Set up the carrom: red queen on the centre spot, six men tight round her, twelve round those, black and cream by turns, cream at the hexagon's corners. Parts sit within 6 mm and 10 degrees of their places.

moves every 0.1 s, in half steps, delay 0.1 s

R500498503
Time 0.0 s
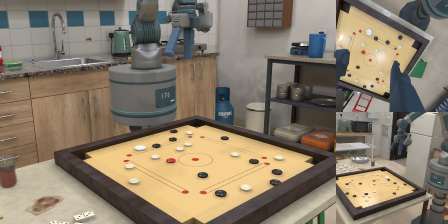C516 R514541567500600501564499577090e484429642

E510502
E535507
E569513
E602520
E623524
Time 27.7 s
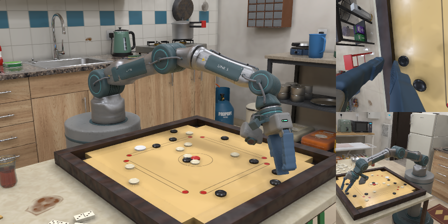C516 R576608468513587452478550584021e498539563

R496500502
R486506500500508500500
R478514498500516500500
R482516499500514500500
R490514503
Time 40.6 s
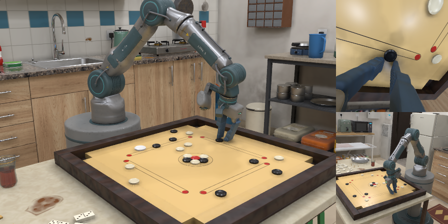C516 R545616565491596525432475569021e487498591

R440496445498484501500
R440498445498476501500
R439498443500468500500
R441498439500460500500
R442498439498454501500
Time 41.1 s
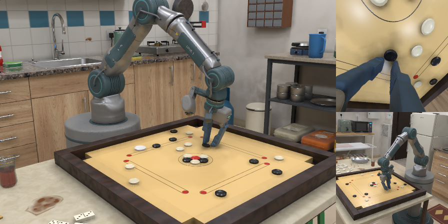C516 R530616550487596523420476554021e481497584

R446498437498448501500
R451498437499446503500
R462498444499454502500
R474498456498466500500
R487496471498482500500
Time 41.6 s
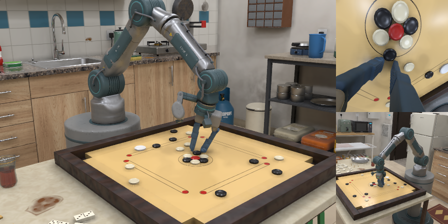C516 R518616535478596516404475516021e478498579

R493496484
hold
hold
hold
R500498502
R500498500
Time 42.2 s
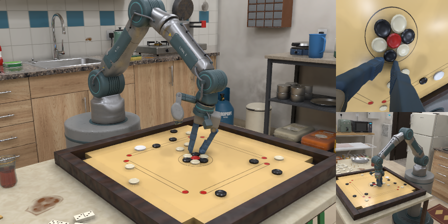C516 R517616532477596514404475512021e477499577

R498496496
R498496496
R498496498
R500488504
R500472506
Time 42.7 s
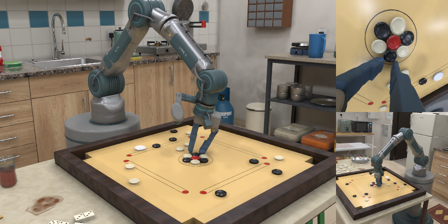C516 R517616531477596514404475512021e477500577

R488464514500494500500
R470470522500486500500
R444482534500476500500
R416490547500466500500
R395494559500456500500
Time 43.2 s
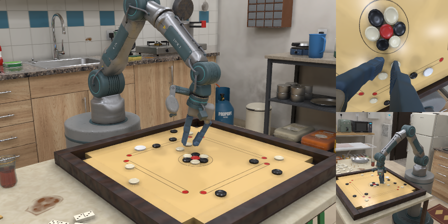C516 R512610535476596512403475503021e473493582

R385494568500450500500
R388496564500452500500
R404498554499458502500
R429498539499470502500
R456496524501482503500
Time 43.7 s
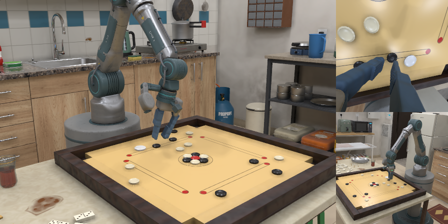C516 R483610550474596500410476463021e457480596

R476496514502490501500
R491498506
hold
hold
hold
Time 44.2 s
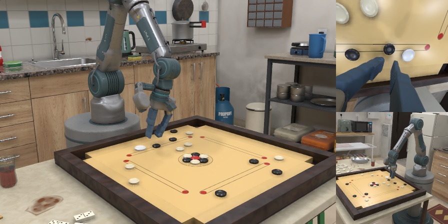C516 R479610553473596499413476457021e453478600

R501520503500502500500
R503538499500504500500
R505534496
R507514488498500499500
R509500478498492499500
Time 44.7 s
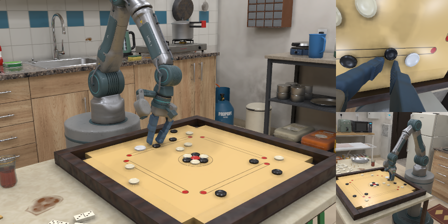C516 R480616552473596500412476458021e457480596

R513498464498484499500
R521498449500480500500
R527498441500478500500
R530498437500478500500
R531498437497480500500
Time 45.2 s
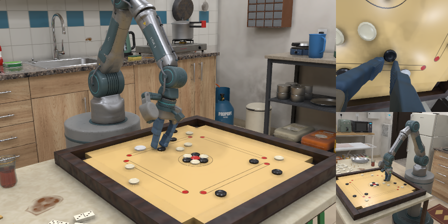C516 R485616540474596496420476446021e460483591

R533498439497482500500
R535498443499484499500
R536498448499488499500
R535496456499492499500
R530498465
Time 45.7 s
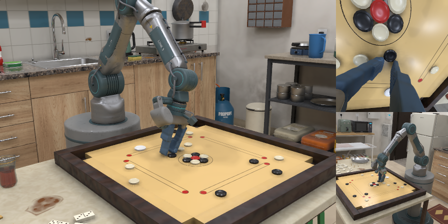C516 R494616525475596492428476435021e465489583

R521498476
R512498487
R508498493
hold
hold
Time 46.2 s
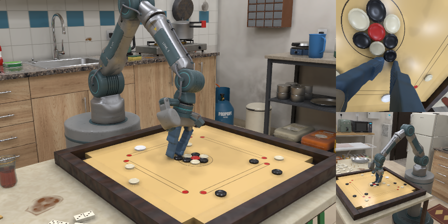C516 R499616520475596492428476435021e468492580

hold
hold
R498480504
R498464510
R502462527500496500500
R509474550500492500500
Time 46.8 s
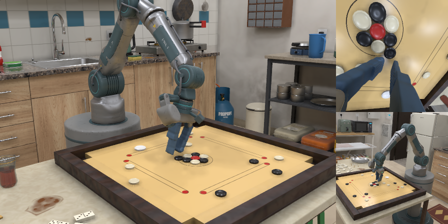C516 R498612521475597492428476435021e467491581

R521486582500482500500
R527494608500474500500
R526498613500472500500
R522498599500474500500
R514498569500480500500
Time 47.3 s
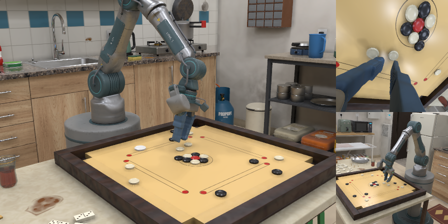C516 R504610543477596486442475423021e466484595

R508498539502488499500
R502498517503494501500
hold
hold
hold
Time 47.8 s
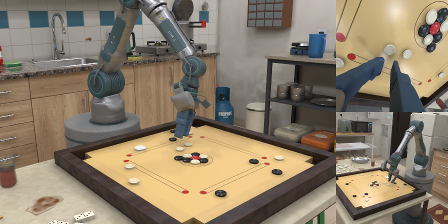C516 R506610551477596485449475418021e465482600

hold
hold
R498520501
R498538501
R503536496
R510514493499504498500
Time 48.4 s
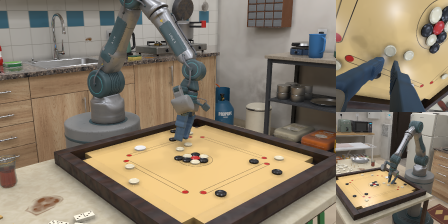C516 R505614550477596485449475418021e468483598

R523500489499518498500
R540496485499534498500
R553498476500550500500
R559498470500562500500
R559498462500566500500
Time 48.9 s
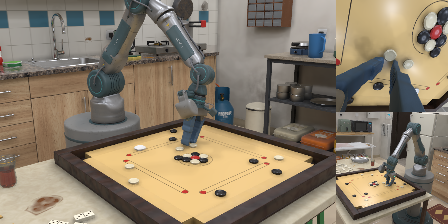C516 R513616547475596490432475431021e474488593

R557498458500566500500
R549498452500564500500
R540500447498560499500
R527498453498544499500
R515498463498526499500
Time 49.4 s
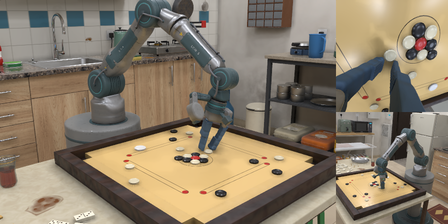C516 R527616535473596505406475479021e483501581

R506496477501512498500
R501498488
hold
hold
hold
